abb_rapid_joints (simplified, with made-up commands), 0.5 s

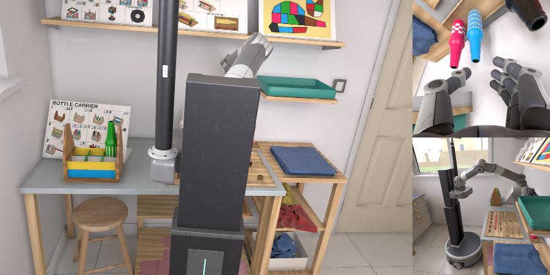R joints 29 59 43 69 -88 48 -33, 893 -145 301, 55 -25 -80, 51 85 9, 44, tips 0 -34 176, 30 33 178, 0 32 178, -30 33 178. Torso joints 845. Base. Camera -971 51 814, 92 -2 -38, 1 -100 9
MoveAbsJ [29.5,59.3,43.2,69.4,-88.1,48.4,-33.2], v10, fine, tool0;
g_MoveTo 43.6;
Set_thumb [0.0,-34.5,176.3];
Set_index [30.3,32.8,178.5];
Set_middle [0.0,32.4,178.3];
Set_ring [-30.3,32.8,178.5];
Set_torso [844.9];
Set_base [0.0,0.0,0.0];

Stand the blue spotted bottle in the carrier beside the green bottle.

MoveAbsJ [30.9,63.4,43.3,65.7,-87.5,43.5,-37.8], v80, fine, tool0;
g_MoveTo 43.8;
Set_thumb [0.0,-34.4,176.4];
Set_index [30.3,33.3,178.5];
Set_middle [0.0,33.1,178.3];
Set_ring [-30.3,33.3,178.6];
